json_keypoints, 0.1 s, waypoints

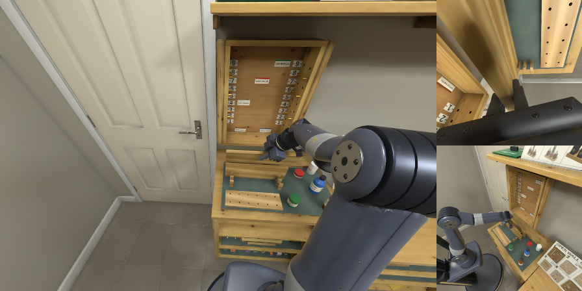R 543 109 1084, 21 47 -86, -92 -19 -33, 16. Base. Camera 23 176 1563, 73 20 -65, 26 -97 0
{"arm": {"points": [517.7, 52.9, 1186.5, 559.7, 112.5, 1089.6, 526.6, 105.8, 1077.6]}, "base": [0.0, 0.0, 0.000]}

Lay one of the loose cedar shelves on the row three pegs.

{"arm": {"points": [499.2, 49.2, 1195.8, 555.0, 111.9, 1109.5, 538.6, 108.3, 1098.6]}, "base": [0.1, 0.2, 0.001]}
